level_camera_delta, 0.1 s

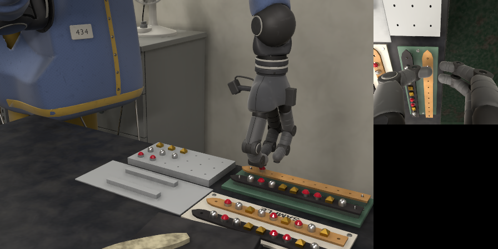R 156 362 832, 0 100 -1, 59 1 81, 13, tips 0 -19 158, 15 17 160, -15 17 160. Base. Camera 396, 0 32 95, 100 0 0

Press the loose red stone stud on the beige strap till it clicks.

R496516495500500500501i500500500m500500500 B500500500
